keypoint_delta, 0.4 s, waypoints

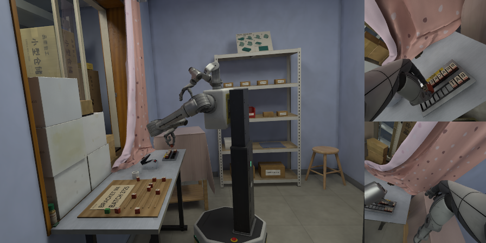R 34 115 2155, 0 100 0, -91 0 42, 104, tips 9 -10 133, 25 112 135, 7 113 135, -11 113 131. L -126 482 2011, 20 98 -8, 97 -21 -12, 7, tips 16 -35 134, 16 -68 135, 7 -49 68, -12 -47 60. Base. Camera 598, -1 14 99, 100 7 0

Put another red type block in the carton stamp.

R500500500500500499500500499t500500500 L511525538498501506513499503t499481493i503518493m500500500r500500500 B500500500
